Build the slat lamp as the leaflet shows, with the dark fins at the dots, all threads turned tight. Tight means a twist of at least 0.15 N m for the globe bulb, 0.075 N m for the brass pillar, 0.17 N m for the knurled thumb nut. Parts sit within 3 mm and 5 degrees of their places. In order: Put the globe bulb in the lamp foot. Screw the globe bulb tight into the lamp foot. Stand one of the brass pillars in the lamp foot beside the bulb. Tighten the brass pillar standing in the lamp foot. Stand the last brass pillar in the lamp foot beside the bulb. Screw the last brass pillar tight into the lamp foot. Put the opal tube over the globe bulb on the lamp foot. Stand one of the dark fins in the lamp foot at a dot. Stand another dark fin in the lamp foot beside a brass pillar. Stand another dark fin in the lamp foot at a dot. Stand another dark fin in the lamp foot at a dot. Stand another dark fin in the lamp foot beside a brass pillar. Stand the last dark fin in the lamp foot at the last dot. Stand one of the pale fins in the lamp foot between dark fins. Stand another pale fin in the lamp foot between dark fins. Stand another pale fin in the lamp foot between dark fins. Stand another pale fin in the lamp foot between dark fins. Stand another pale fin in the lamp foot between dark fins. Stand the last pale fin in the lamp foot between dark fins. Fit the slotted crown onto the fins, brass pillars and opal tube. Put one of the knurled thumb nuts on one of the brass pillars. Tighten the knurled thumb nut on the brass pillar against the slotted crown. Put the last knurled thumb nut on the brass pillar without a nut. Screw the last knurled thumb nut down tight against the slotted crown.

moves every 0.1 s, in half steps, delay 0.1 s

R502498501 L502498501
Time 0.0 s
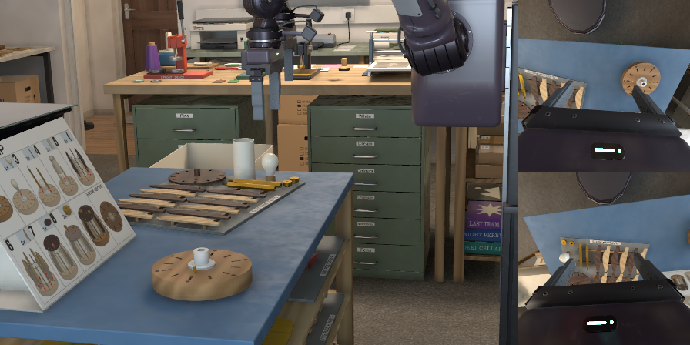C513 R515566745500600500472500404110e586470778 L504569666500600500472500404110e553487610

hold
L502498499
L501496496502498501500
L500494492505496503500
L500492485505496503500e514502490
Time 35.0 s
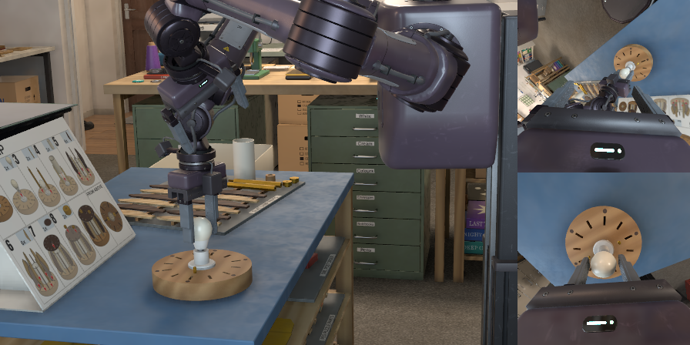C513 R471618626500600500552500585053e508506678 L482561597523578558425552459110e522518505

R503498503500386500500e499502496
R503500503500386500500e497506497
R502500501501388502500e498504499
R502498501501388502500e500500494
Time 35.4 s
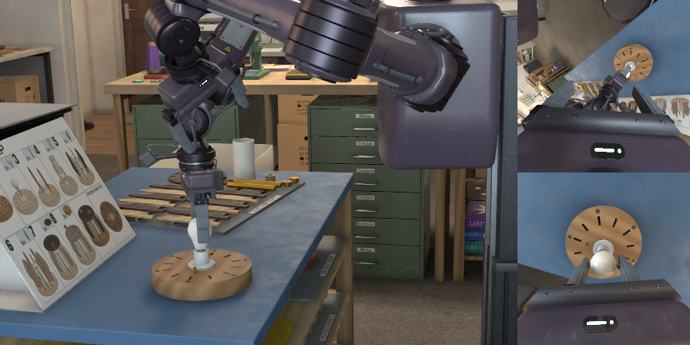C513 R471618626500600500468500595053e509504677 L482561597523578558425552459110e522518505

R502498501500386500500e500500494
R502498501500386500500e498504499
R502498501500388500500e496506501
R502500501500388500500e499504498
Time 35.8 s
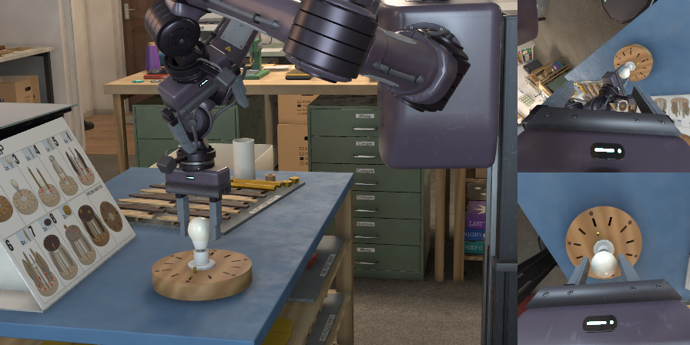C513 R471618626500600500407500537053e509504677 L482561597523578558425552459110e522518505

R501500502500386500500e501502496
R502498501500386500500e499502498
R502498501500396500484e496506501
R503498503500436500500
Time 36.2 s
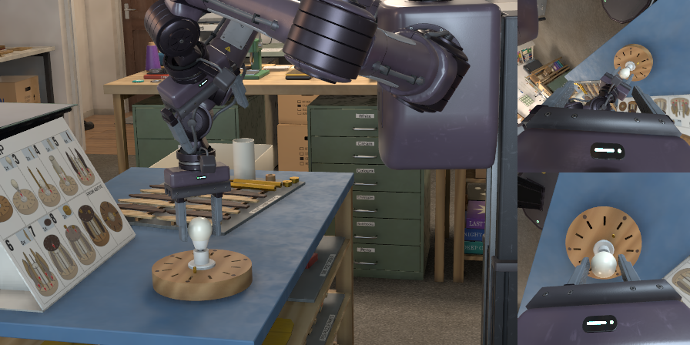C513 R471618626500600500412500453053e509504677 L482561597523578558425552459110e522518505

R502498501500478500500
hold
R502500501
hold
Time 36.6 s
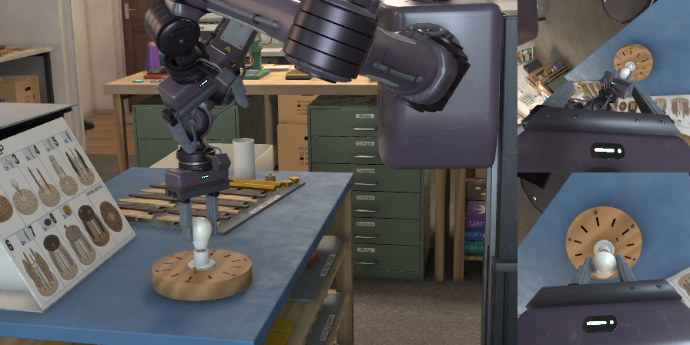C513 R471618626500600500422500437043e509504677 L482561597523578558425552459110e522518505

hold
R503500503498500501493
R503500503498500501504
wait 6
R502500501501548502500
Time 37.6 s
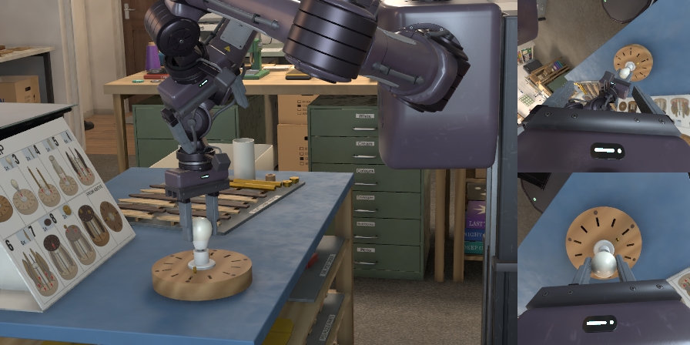C513 R471618626500600499422500437044e509504677 L482561597523578558425552459110e522518505

R503500503500598500500
R503500503498614501500
R503500503500614500500
R503500503500614500500
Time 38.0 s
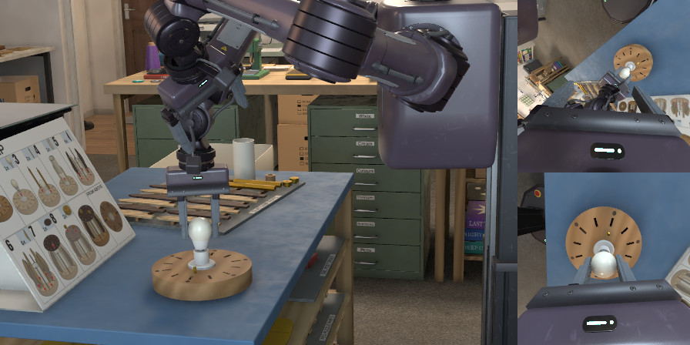C513 R471618626500600500400500501044e507509681 L482561597523578558425552459110e522518505

R503500503500614500500
R503500503500614500500
R503500503500614500500
R503500503500614500500
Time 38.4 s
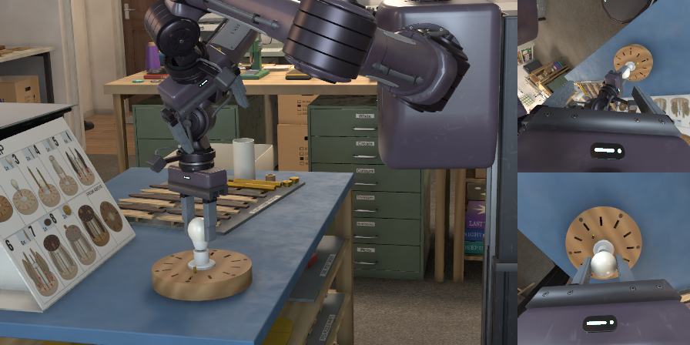C513 R471618626500600500437500578044e505517685 L482561597523578558425552459110e522518505

R503500503500612500500e495530510
R503500503500612500500e497518503
R503500503500614500500e498510501
R503500503500614500500e499502498
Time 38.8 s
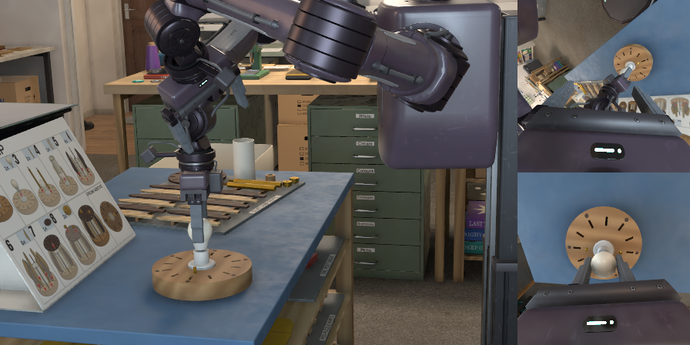C513 R471618626500600500519500598044e504523688 L482561597523578558425552459110e522518505

R503500503500614500500e499502498
R503500503500614500500e499502498
R503500503500614500500e499502496
R503500503500612500500e499502498
